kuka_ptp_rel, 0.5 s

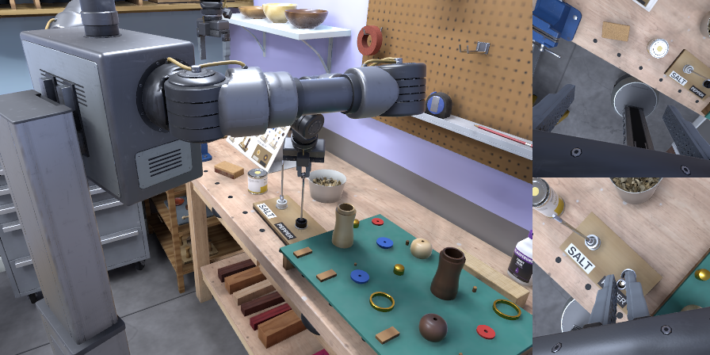R joints 91 32 -105 119 -60 -25 -44, 514 -139 210, 35 25 -90, 58 -82 0, 12. L joints 135 26 -130 89 -74 40 144, 554 290 468, 0 0 -100, 0 -100 0, 110. Torso joints 924. Base. Camera -319 -783 725, 65 61 -45, 69 -72 1

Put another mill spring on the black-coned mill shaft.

R: PTP_REL {A1 -10.06, A2 -0.71, A3 -3.66, A4 -7.73, A5 10.20, A6 -6.14, A7 -11.48}
R: GRIP(8.3)
L: PTP_REL {A1 0.01, A2 0.09, A3 0.04, A4 0.16, A5 0.03, A6 -0.09, A7 0.10}
